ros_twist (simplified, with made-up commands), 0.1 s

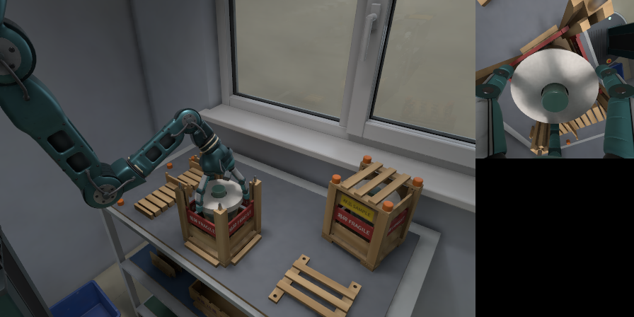R 461 -59 193, -1 1 -100, -71 71 1, 145, tips 0 -81 153, 70 41 153, -69 40 154. Base. Camera 92 -703 775, 48 70 -53, 81 -58 -4

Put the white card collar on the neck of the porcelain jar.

twist: {linear: {x: -0.004, y: 0.002, z: 0.035}, angular: {x: 0.00, y: 0.00, z: 0.00}}
gripper: {position: 0.148}
thumb: {thumb_x: 0.000, thumb_y: 0.000, thumb_z: 0.000}
index: {index_x: 0.000, index_y: 0.000, index_z: 0.000}
middle: {middle_x: -0.011, middle_y: 0.003, middle_z: -0.006}
cmd_vel: {linear: {x: 0.000, y: 0.000}, angular: {z: 0.00}}
